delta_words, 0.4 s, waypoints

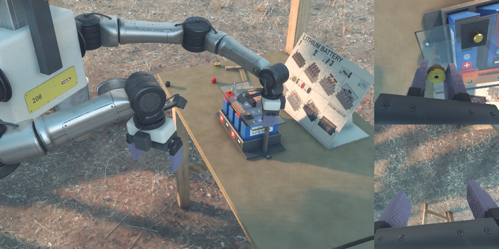R -86 625 746, 7 100 2, 88 -5 -47, 94. L 254 847 1193, -3 100 0, 7 0 100, 29. Base. Camera 1843, -2 58 81, 100 3 0

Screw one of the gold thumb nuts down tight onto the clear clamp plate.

R right 0 L right 0 cw 22 open 15 B500500500
